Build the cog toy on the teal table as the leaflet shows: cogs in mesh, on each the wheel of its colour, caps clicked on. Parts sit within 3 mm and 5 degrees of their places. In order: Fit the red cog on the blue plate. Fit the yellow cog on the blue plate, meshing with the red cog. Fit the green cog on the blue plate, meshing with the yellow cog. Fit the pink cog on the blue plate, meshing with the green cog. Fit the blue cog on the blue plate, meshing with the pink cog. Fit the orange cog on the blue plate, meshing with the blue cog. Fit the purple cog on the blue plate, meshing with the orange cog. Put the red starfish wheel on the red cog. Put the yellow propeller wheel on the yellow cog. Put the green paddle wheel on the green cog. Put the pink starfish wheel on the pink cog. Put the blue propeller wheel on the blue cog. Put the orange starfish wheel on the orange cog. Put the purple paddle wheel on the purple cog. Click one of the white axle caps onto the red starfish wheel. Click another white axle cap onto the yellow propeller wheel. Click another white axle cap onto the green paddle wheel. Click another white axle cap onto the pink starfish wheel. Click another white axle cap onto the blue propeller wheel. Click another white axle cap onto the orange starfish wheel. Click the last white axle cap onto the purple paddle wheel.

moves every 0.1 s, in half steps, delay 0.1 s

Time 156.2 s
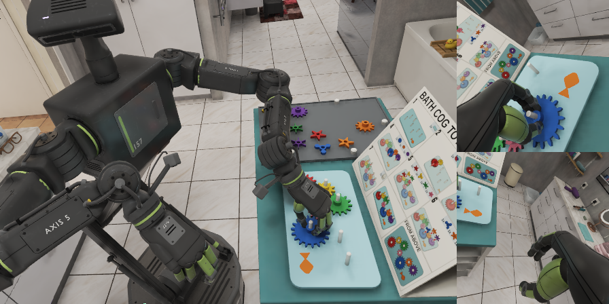C540 R467639332500600501582501442045t515517624i524576625m507577625r490540566l478539559e381603307 L531675375500600500418500558014t515469624i525440625m507441625r490457556l478458551e518625467

Lt501489497i498507498
hold
Lt500493498i499505498m500502499
L499498502t500499500i500501500m500501500
Lt500502500i501498500m500498500
Lt500504500i500496500m500496500
L499494502t500507500i500491500m500490500r500501501l500501501e503488500
L500484503t500519500i500480500m500479500r500501502l500500503e503486500
L503470510t500516500i499481500m500481500r500502506l500501503
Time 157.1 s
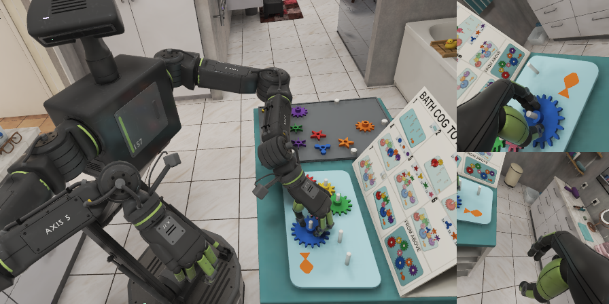C540 R467640332500600501582501442045t515517624i524576625m507577625r490540566l478539559e381603307 L531674375500600501418500558028t515476624i525432626m507433625r490457556l478459552e518624466

L511454521500498500500r500501504l501502506
L526450541500494500500i499496500r500502506l500501503
L540456565500490500500r500501505l500500503
L551468584500488500500r500501503l500500502
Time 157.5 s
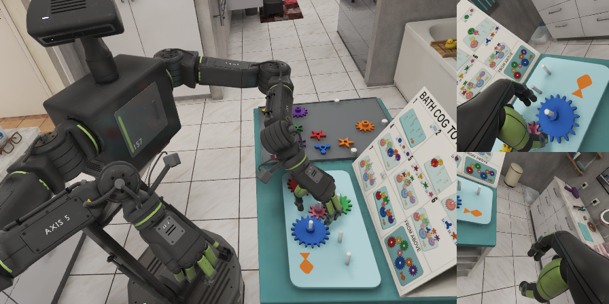C540 R467640332500600501582501442045t515517624i524576625m507577625r490540566l478539559e381603307 L535665381500600500417500555058t515490624i524416626m507417625r490460563l478460557e520620471

L556480590500488500500r500500502e507486582
L559488593500488500500e502486581
L559490593500488500500l501500501e498490577
L558490594500488500500e493492576
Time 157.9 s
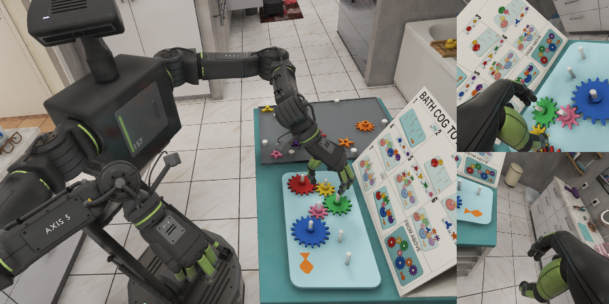C540 R467640332500600501582501442045t515517624i524576625m507577625r490540566l478539559e381603307 L547662401500600500412500547058t515490624i524416626m507417625r490460566l478460559e521617487

L558490591500488500500l501501501
L558492591500488500500
L558494594500486500500
L559492593500486500500
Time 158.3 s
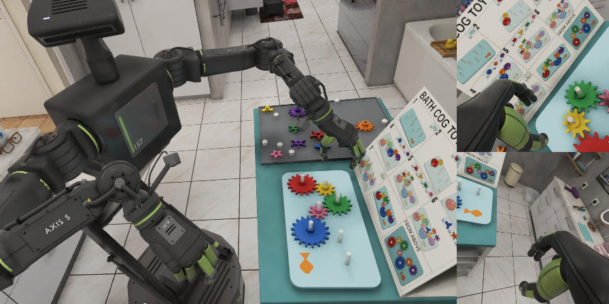C540 R467639332500600501582501442045t515517624i524576625m507577625r490540566l478539559e381604307 L560660421500600500408500539058t515490624i524416626m507417625r490460566l479461560e518616503

L561492594500486500500
L559492593500488500500e482490549
L556492593500488500500e481486546
L556490593500488500500
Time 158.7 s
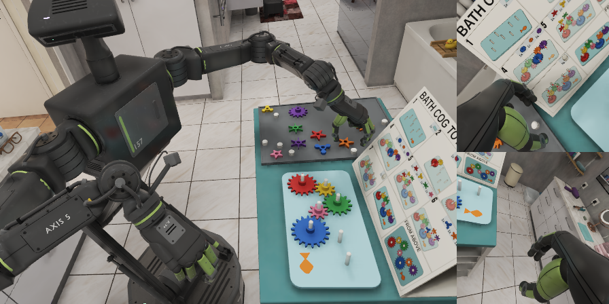C540 R467639332500600501582501442045t515517624i524576625m507577625r490540566l478539559e381604307 L573659441500600500405500530058t515490624i524416626m507417625r490460566l479461560e514615515

L558492591500486500500
L558492591501486498500
L558500591501488498500
L556508590500488500500
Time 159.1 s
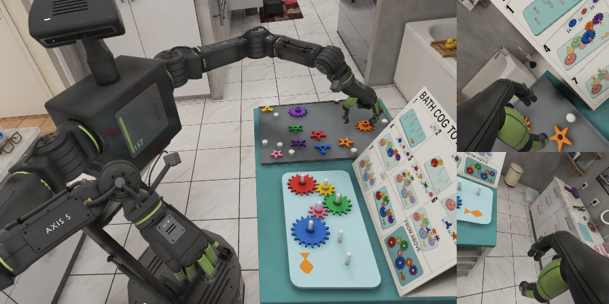C540 R467639332500600501582501442045t515517624i524576625m507577625r490540566l478539559e381604307 L585658461500600500402500520058t515490624i524416626m507417625r490460566l479461560e510613523

L553524585500488500500
L544538573501490498500e498508503
L530552552500492497500e500510500
L516552531
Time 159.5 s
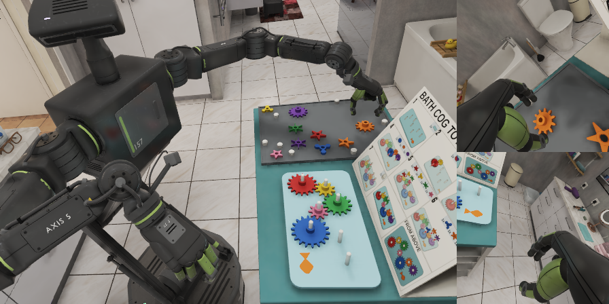C540 R467639333500600501582501442045t515517624i524576625m507577625r490540566l478539559e381604307 L596664478500600500401500513058t515490624i524416626m507417625r490460566l479461560e509615525

L506540512
L500520503
L498506499
R497498500 L497500500
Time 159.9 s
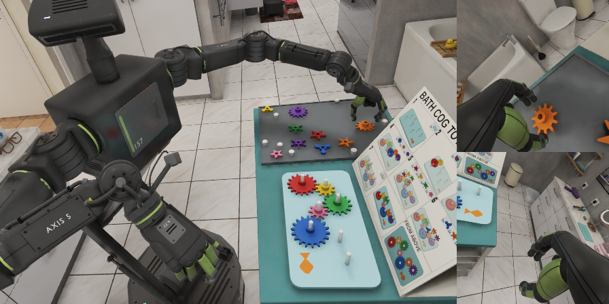C540 R467639332500600501582501442045t515517624i524576625m507577625r490540566l478539559e381604307 L598672481500600500401500512058t515490624i524416626m507417625r490460566l479461560e509617525

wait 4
L497496498
hold
L497496498
hold
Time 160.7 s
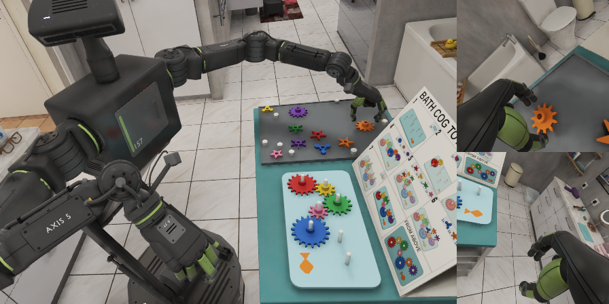C540 R467639333500600501582501442045t515517624i524576625m507577625r490540566l478539559e381604307 L597672481500600500401500511058t515490624i524416626m507417625r490460566l479461560e509617525

hold
L497512500t500496500i500502500m500503500
L500526500t500488500i500511500m500512500
L500522500t500488500i500511500
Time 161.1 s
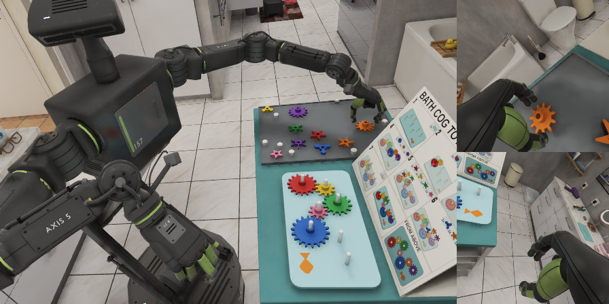C540 R467639333500600501582501442045t515517624i524576625m507577625r490540566l478539559e381603307 L597674481500600500401500511055t515488624i524418626m507419625r490460566l479461560e509618525

L500508500t500489500i500513500m500512500
Lt500490500i500514500m500512500
Lt500491500i500507499m500511500
L497498500t500492500i500507499m500505500
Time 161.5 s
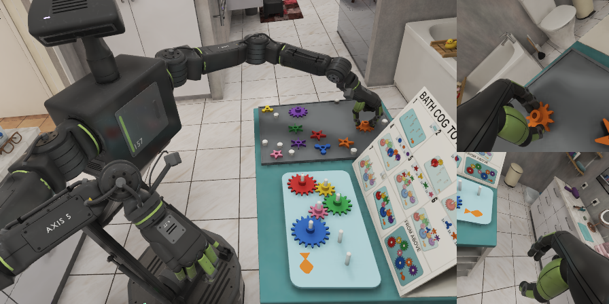C540 R467639333500600501582501442045t515517624i524576625m507577625r490540566l478539559e381604307 L598677480500600500401500511023t515473624i524435626m507435625r490460566l479461560e509619524

L497496500t500496500m500503500
L497488500t500500499i500499500
L497476500t501493498i499502499m499505498r500500499l500500499
L494456495t501485495i499506498m499508496r500500497l500500497
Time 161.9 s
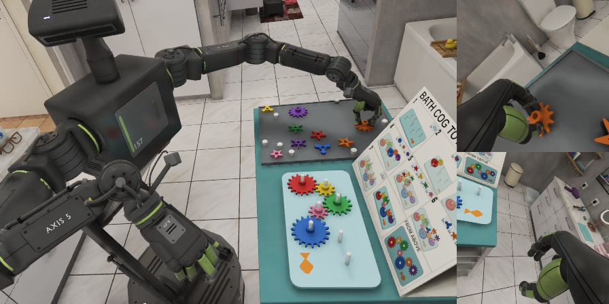C540 R467639333500600501582501442045t515517624i524576625m507577625r490540566l478539559e381604307 L598675480500600500401500511017t515470624i524437625m507439626r490460566l479461560e509619524

L488436486500502500500t501487496m499506497l501500497
L473430463500508500500i499507498m500507497r500500497
L459434442500512500500r500500497l501499497
L448452423500516500500r500500497e504484495
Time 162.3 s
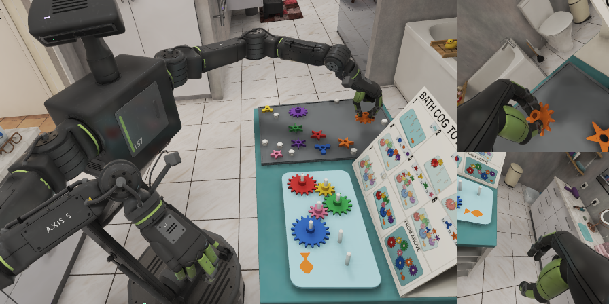C540 R467639333500600501582501442045t515517624i524576625m507577625r490540566l478539559e381603307 L594663475500600500401501515013t515468624i524439625m506440625r490460563l480461557e509616526

L443472414502518501500t501486496i499507498m500508497r500500497l500500498e507490488
L439488409502518501500t501485495r500500497l500500498e512494481
L442496409500518500500t501483494i499508497m499509496l500500498
L444498407499520502500r500499498
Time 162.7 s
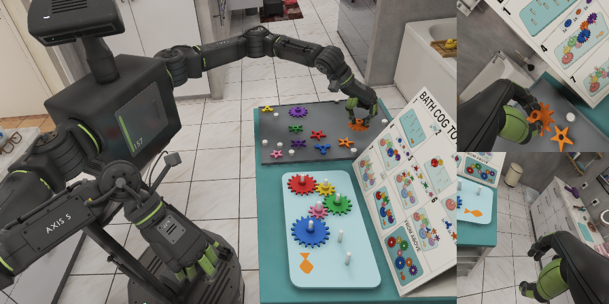C540 R467640332500600501582501442045t515517624i524576625m507577625r490540566l478539559e381603307 L582658456501600500404500528013t515468624i524439625m506440625r491460559l479460553e510613524

L445496405499520502500l500499499
L448500405500520500500r499499499l500499499
L450498405500518500500
L452498403499518502500r499499499l500499499e521500445
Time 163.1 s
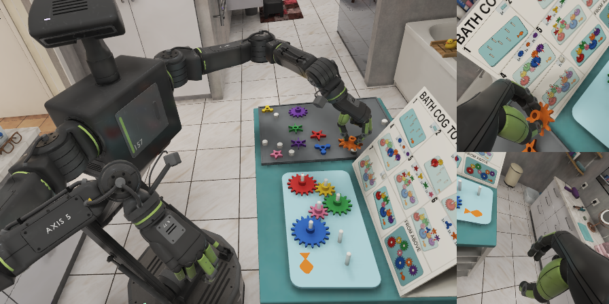C540 R467639332500600501582501442045t515517624i524576625m507577625r490540566l478539559e382604307 L571658435501600500409500542012t515467623i524439625m505441625r490459557l479459552e514614516

L452498403499520502500e520498439
L453496402500520500500e518500435
L456498401500520500500t500484495i498508498r500498499e517504427
L460498399498520499500e515500420
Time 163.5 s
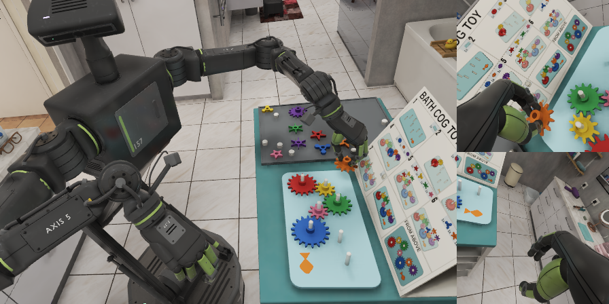C540 R467640332500600501582501442045t515517624i524576625m507577625r490540566l478539559e381603307 L562658414500600500416500554012t515467623i524439625m505441625r490459557l478459551e519615503

L461498401498518499500
L463496402500518500500
L466496401500518500500
L467498400498518499500
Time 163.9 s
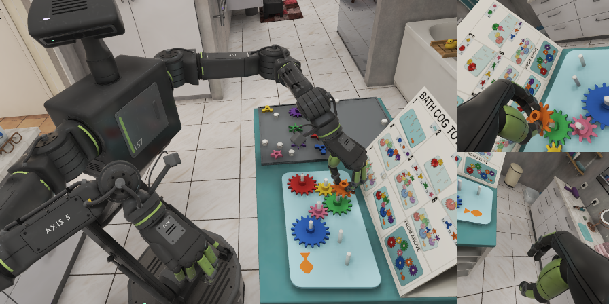C540 R467639332500600501582501442045t515517624i524576625m507577625r490540566l478539559e381604307 L554658391500600501425499566012t515467624i523439625m505441625r490457556l478459551e521615485

L469500404498518499500
L473502415498516499500
L481502431498512499500e485498435
L488504457498508499500e489498456
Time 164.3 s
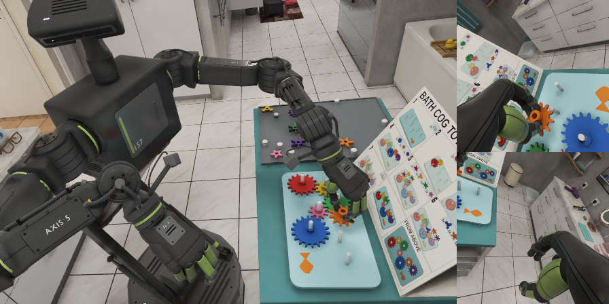C540 R467640332500600501582501442045t515517624i524576625m507577625r490540566l478539559e381604307 L548659371500600501433499575012t515467624i523439625m505441625r490457556l478459551e519616467

L495506478498506499500e493500477
L498506493
hold
hold
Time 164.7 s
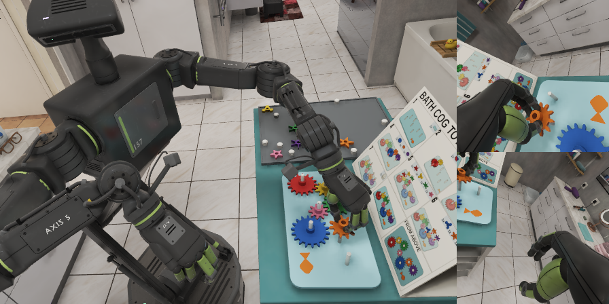C540 R467639332500600501582501442045t515517624i524576625m507577625r490540566l478539559e381603307 L547660366500600500436500577012t515467624i523439625m505441625r490457556l478459551e518615460

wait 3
L501498506
hold
L499498504
hold
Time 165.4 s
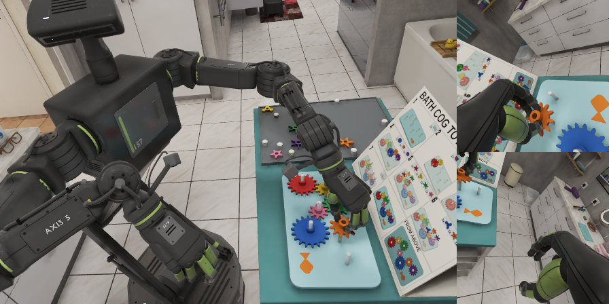C540 R467639332500600501582501442045t515517624i524576625m507577625r490540566l478539559e381603307 L548660366500600500436500577012t515467624i523439625m505441625r490457556l478459551e518616461

hold
L498504503500506500500
L496512505500512500500
L498516506t500484495i498509497m501508497
L499514504
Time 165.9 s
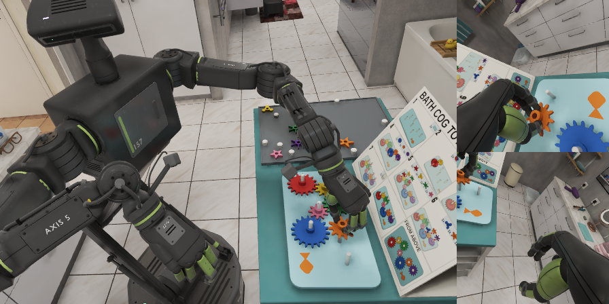C540 R467639332500600501582501442045t515517624i524576625m507577625r490540566l478539559e381603307 L547662367500600500440500580012t515467624i523439625m505441625r490457556l478459551e518617461

L498516503
L498518503
L498526503t501485495i499508497
L498530503t501486495
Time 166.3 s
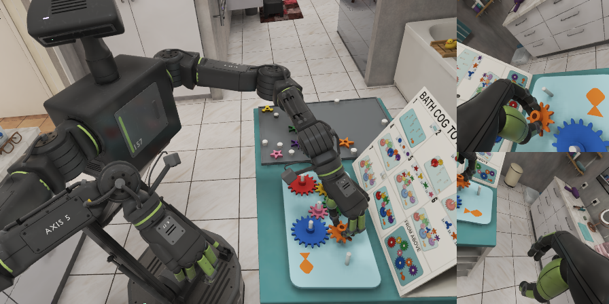C540 R467640332500600501582501442045t515517624i524576625m507577625r490540566l478539559e381603307 L547666367501600500440500580013t514468624i523440625m507440625r490457556l478459551e518619462

L498530503t502486496m499508497
L498524503
L498518503m499508496
L499512504
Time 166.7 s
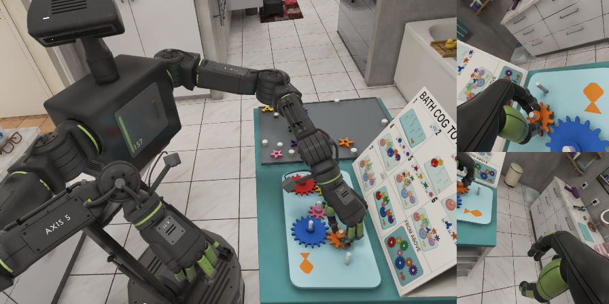C540 R467639332500600501582501442045t515517624i524576625m507577625r490540566l478539559e381603307 L547673367501600500440500580013t514468624i524440625m506440625r490457556l478459551e517622462

L499508504
L499506504
L498504503t502485495m500508497
hold
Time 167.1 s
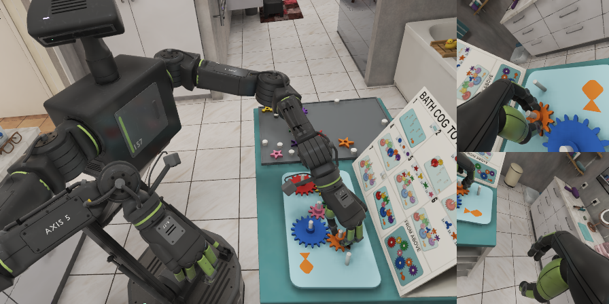C540 R467639332500600501582501442045t515517624i524576625m507577625r490540566l478539559e381603307 L547675367501600500440500580013t514468624i524440625m506440625r490457556l478459551e517624462

hold
L498498503499502502500t501492498i499504499m500504498
Lt500501500i500501500m500501500
L500498503500500500500t500503500i500498500m500498500
L500496503t500504500i500496500m500496500
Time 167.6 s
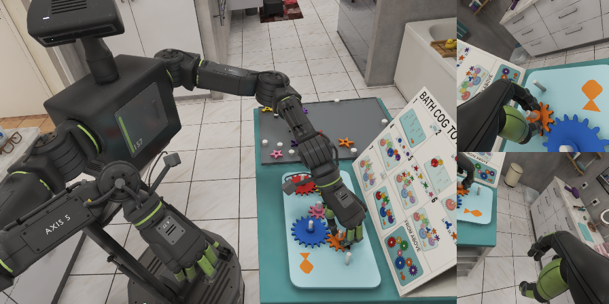C540 R467639332500600501582501442045t515517624i524576625m507577625r490540566l478539559e381603307 L547675367500600500441500580014t515468624i524439625m506440625r490457556l478459551e517624462

L498486503t500510500i500489500m500488500r500501502l500501501
L498474506t500519500i500477500m500477499r500503503l501503503
L500454516500498500500i500482500m500481500r500501505l500502505
L501440534500494500500i500491500m500490500r500501503l500501503
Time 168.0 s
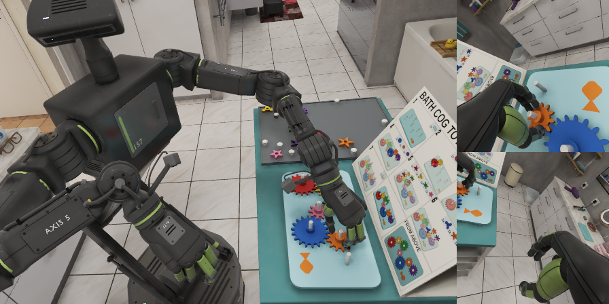C540 R467640332500600501582501442045t515517624i524576625m507577625r490540566l478539559e381603307 L547673367500600500440500580038t514479624i524426625m506426625r490459558l478460552e517623462

L499446566500486500500r500500502l500500502e517470562
L500462594499480502500r500500502l501500502
L500480610499478502500r500500502
L500494612500478500500r500500502l501500502
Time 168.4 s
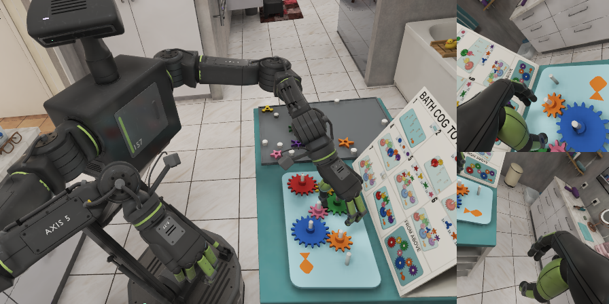C540 R467640332500600501582501442045t515517624i524576625m507577625r490540566l478539559e381604307 L547662379500600500433501574058t514489624i524417625m506416625r490459562l478461556e520617475

L499504614502476501500r500500502l500500502
L499506614502476501500r500500502e491498595
L501508615502478501500r500500502l500500502e484498597
L501508615500478503500e478494595
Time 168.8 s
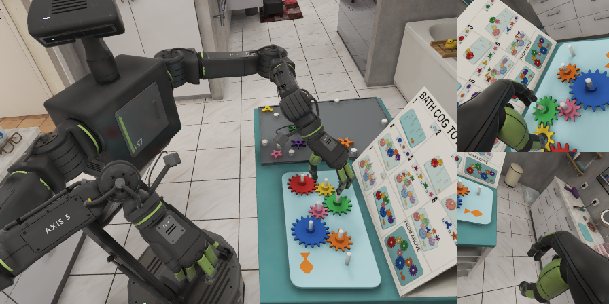C540 R467639332500600501582501442045t515517624i524576625m507577625r490540566l478539559e381603307 L547662404501600499421501562058t514490624i524417625m506416625r490459564l478461559e520618496

L499508617500476503500r500501501
L498506613502476501500
L499508614502476501500
L499508614500478500500
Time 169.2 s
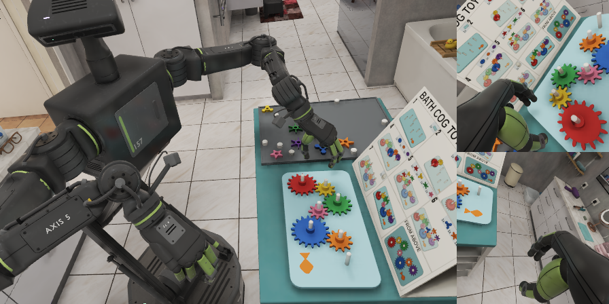C540 R467639332500600501582501442045t515517624i524576625m507577625r490540566l478539559e381604307 L546664428500600499412500547058t514490624i524417625m506416625r490460566l479461560e513617517

L499506614500478500500
L498506613502476501500
L498506613502476501500
L499506611502478501500
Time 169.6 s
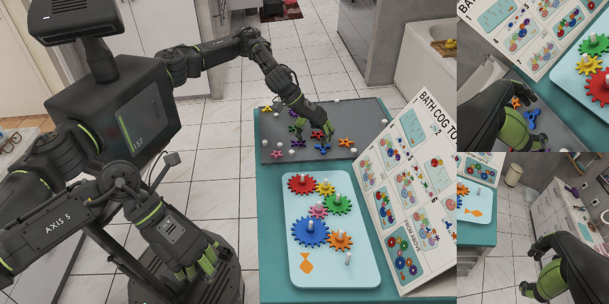C540 R467639332500600501582501442045t515517624i524576625m507577625r490540566l478539559e381604307 L546666453500600499405500531058t514490624i524417625m506416625r490460566l479461560e501615535

L500506612500478500500
L500506612500476500500
L498506613502476501500
L498506613502476501500
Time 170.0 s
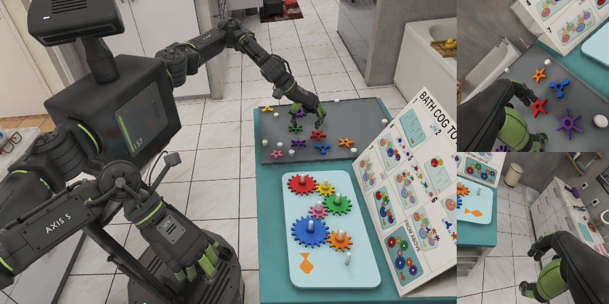C540 R467639333500600501582501442045t515517624i524576625m507577625r490540566l478539559e381604307 L546668477500600499401500514058t514490624i524417625m506416625r490460566l479461560e486610549

L498506613500476500500
L500506607500478500500e436482529
L500508594502482501500
L500510577500484500500
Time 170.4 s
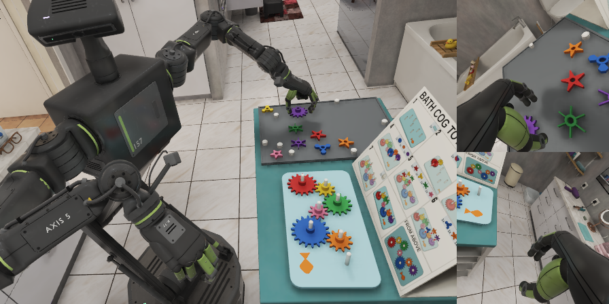C540 R467639333500600501582501442045t515517624i524576625m507577625r490540566l478539559e381603307 L545669501500600500400500497058t514490624i524417625m506416625r490460566l479461560e471605557

L497512552500488500500
L499510530
L499504512503498500500
hold
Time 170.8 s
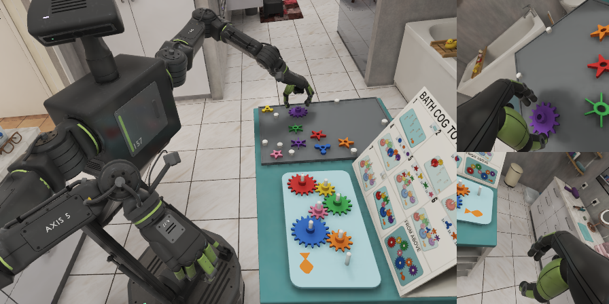C540 R467639333500600501582501442045t515517624i524576625m507577625r490540566l478539559e381603307 L545672513500600499401499488058t514490624i524417625m506416625r490460566l479461560e464603559

L500498497
hold
hold
hold
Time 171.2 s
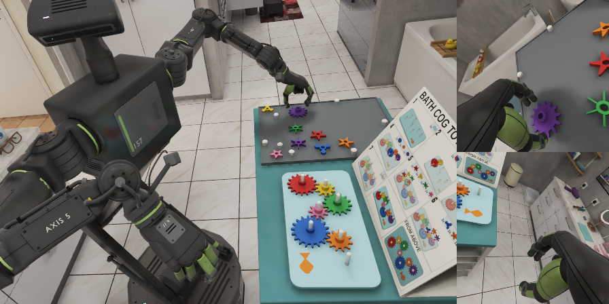C540 R467639333500600501582501442045t515517624i524576625m507577625r490540566l478539559e381603307 L545672514500600500401500488058t514490624i524417625m506416625r490460566l479461560e464603559

L500498497
L499498494
hold
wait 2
L500514500t501487500i500512500m500512500
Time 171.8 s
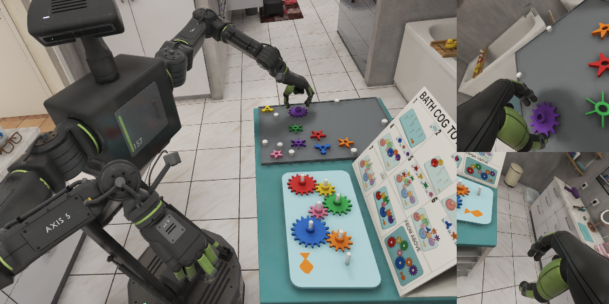C540 R467639333500600501582501442045t515517624i524576625m507577625r490540566l478539559e381603307 L545672513500600500401500488058t514490624i524417625m506416625r490460566l479461560e465603559

L500528500
L500524500t500488500i500512500m500512500
L500510500t500491500i500513500m500512500
Lt500491500i500511500m500511500
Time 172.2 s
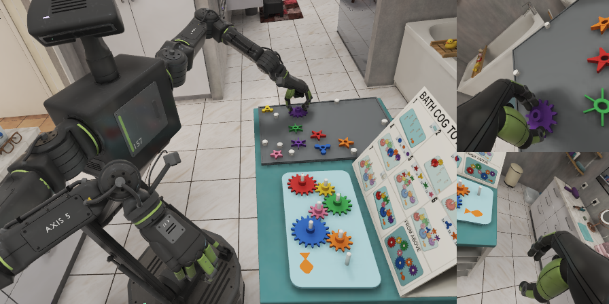C540 R467639333500600501582501442045t515517624i524576625m507577625r490540566l478539559e381603307 L545677513499600500401499488034t515478624i524429625m506428625r490460566l479461560e466603558

Lt500491500i500506500m500505500
Lt500497500i500503500m500503500
Li499503499m500501499
L498490499t501493498i499507498m500505498r500499498l500499498
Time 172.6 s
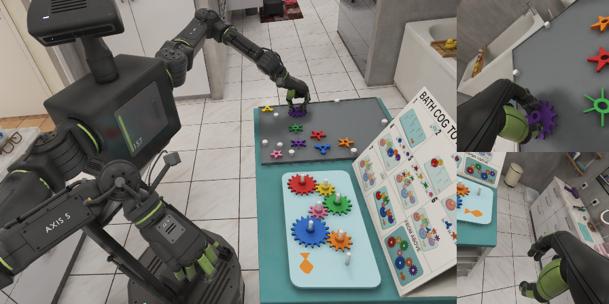C540 R467639333500600501582501442045t515517624i524576625m507577625r490540566l478539559e381603307 L545677513500600500401500488017t515470625i524438626m506438625r490460566l479461560e466603558

L499478494t502485495i498510497m500508497r500500497l501500497
L501466473498504499500t501488496i499507498m500505498r500500497l501499497
L502462446498508499500t501487496i499508498m500506498r500500497l501499497
L505466417500512500500r500500497
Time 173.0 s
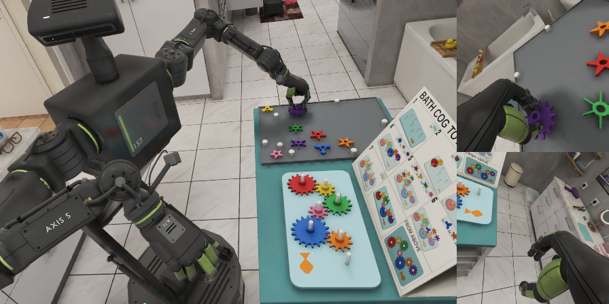C540 R467639333500600501582501442045t515517624i524576625m507577625r490540566l478539559e381603307 L545673511500600500401500489013t515468624i524440626m506441624r490460563l479461557e466603558

L505474400502514501500r500500497l500500498
L507482391500516500500r500500497l500500498
L507486388500516500500t501489497m500505498l500500498
L505486387500516500500i498507497r500499497l500499498
